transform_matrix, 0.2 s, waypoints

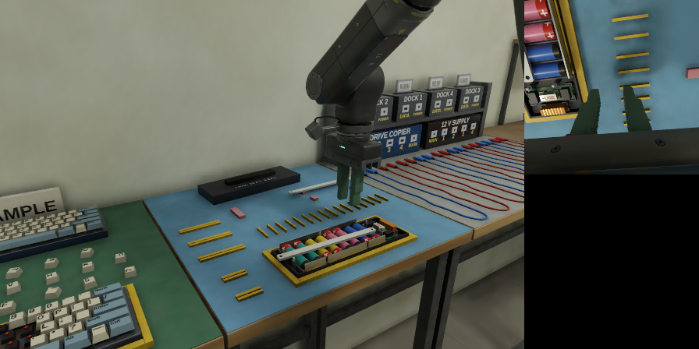R 509 -67 47, 0 1 -100, 100 -4 0, 26. Base. Camera 17 410 337, 82 -46 -34, -50 -87 -2
matrix: 0.042 0.999 -0.001 0.509 0.999 -0.042 0.012 -0.067 0.012 -0.002 -1.000 0.047; gripper: 0.026
base: 0.000 0.000 0.000

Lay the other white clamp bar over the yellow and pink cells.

matrix: 0.058 0.998 0.001 0.605 0.998 -0.058 0.019 -0.139 0.019 0.000 -1.000 0.045
